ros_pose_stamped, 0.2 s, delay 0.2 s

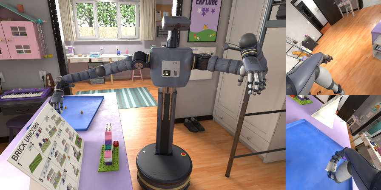R 251 -790 61, 0 0 -100, 100 5 0, 26, tips 15 25 124, 23 66 125, 7 66 125, -10 42 57, -22 42 51. L 525 308 373, 0 0 -100, -100 0 0, 96, tips 15 12 123, 21 -106 124, 4 -106 125, -13 -107 122, -28 -104 102. Base. Camera 1285 -90 614, -93 -8 -36, -9 100 0
right_pose: {position: {x: 0.2509, y: -0.7900, z: 0.0607}, orientation: {x: -0.688, y: -0.725, z: -0.002, w: 0.001}}
right_gripper: {position: 0.0260}
right_thumb: {thumb_x: 0.0151, thumb_y: 0.0251, thumb_z: 0.1240}
right_index: {index_x: 0.0234, index_y: 0.0660, index_z: 0.1251}
right_middle: {middle_x: 0.0067, middle_y: 0.0662, middle_z: 0.1251}
right_ring: {ring_x: -0.0097, ring_y: 0.0418, ring_z: 0.0566}
right_little: {little_x: -0.0218, little_y: 0.0416, little_z: 0.0512}
left_pose: {position: {x: 0.5253, y: 0.3085, z: 0.3730}, orientation: {x: 0.707, y: -0.707, z: 0.000, w: 0.000}}
left_gripper: {position: 0.0960}
left_thumb: {thumb_x: 0.0151, thumb_y: 0.0120, thumb_z: 0.1231}
left_index: {index_x: 0.0211, index_y: -0.1057, index_z: 0.1242}
left_middle: {middle_x: 0.0040, middle_y: -0.1062, middle_z: 0.1253}
left_ring: {ring_x: -0.0125, ring_y: -0.1069, ring_z: 0.1215}
left_little: {little_x: -0.0281, little_y: -0.1044, little_z: 0.1022}
base: {forward: 0.0000, left: 0.0000, turn_left: 0.000}

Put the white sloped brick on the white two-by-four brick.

right_pose: {position: {x: 0.2733, y: -0.7531, z: 0.1056}, orientation: {x: -0.634, y: -0.773, z: -0.002, w: 0.000}}
right_gripper: {position: 0.0113}
right_thumb: {thumb_x: 0.0172, thumb_y: 0.0497, thumb_z: 0.1162}
right_index: {index_x: 0.0224, index_y: 0.0539, index_z: 0.1213}
right_middle: {middle_x: 0.0058, middle_y: 0.0550, middle_z: 0.1200}
right_ring: {ring_x: -0.0107, ring_y: 0.0428, ring_z: 0.0556}
right_little: {little_x: -0.0215, little_y: 0.0417, little_z: 0.0511}
left_pose: {position: {x: 0.5254, y: 0.3087, z: 0.3729}, orientation: {x: 0.707, y: -0.707, z: 0.000, w: 0.000}}
base: {forward: 0.0001, left: 0.0000, turn_left: 0.000}
